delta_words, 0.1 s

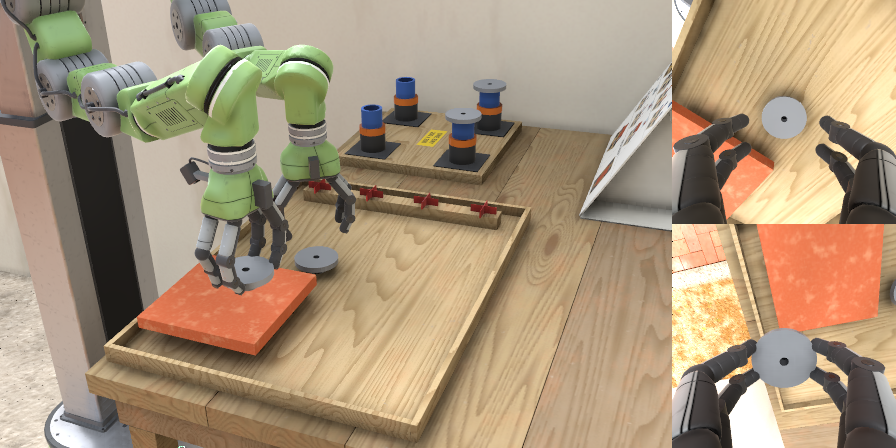R -146 546 943, 0 100 0, 56 0 83, 57, tips 19 -36 146, 18 37 147, -18 36 147, -18 -36 146. L -67 620 1207, 0 100 0, 98 0 21, 78, tips 19 47 146, 18 -47 146, -18 -47 146, -18 47 146. Base. Camera 1515, -2 46 89, 100 5 0

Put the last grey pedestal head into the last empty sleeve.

R right 0 tipaway 0 close 15t500518496i501474494m501475494r501525494 L down 28 near 1 open 1t500501500i500500500m500500500r500501500 B500500500
